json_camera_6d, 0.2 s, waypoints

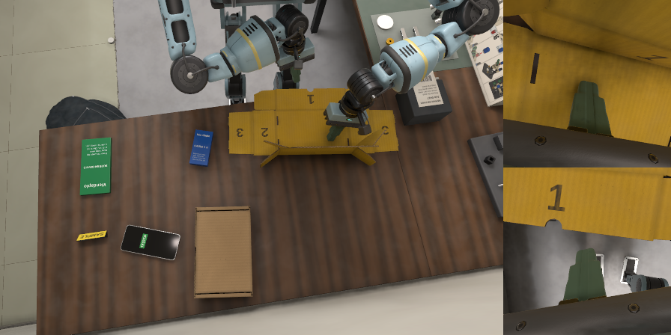R 142 -288 1092, 17 49 85, -93 36 -2, 0. L 247 -96 1056, -23 55 80, -97 -6 -24, 0. Base. Camera 1008, 1 -26 -96
{"right": {"position": [0.142, -0.288, 1.092], "rotation": [0.319, 0.792, -0.521, -0.933, 0.360, -0.024], "gripper": 0.000}, "left": {"position": [0.247, -0.096, 1.056], "rotation": [0.086, 0.832, -0.548, -0.969, -0.057, -0.239], "gripper": 0.000}, "base": [0.000, 0.000, 0.000]}

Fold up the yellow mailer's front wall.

{"right": {"position": [0.142, -0.285, 1.103], "rotation": [0.319, 0.792, -0.520, -0.932, 0.361, -0.023], "gripper": 0.000}, "left": {"position": [0.247, -0.094, 1.067], "rotation": [0.085, 0.833, -0.546, -0.969, -0.058, -0.239], "gripper": 0.000}, "base": [0.000, 0.000, 0.000]}
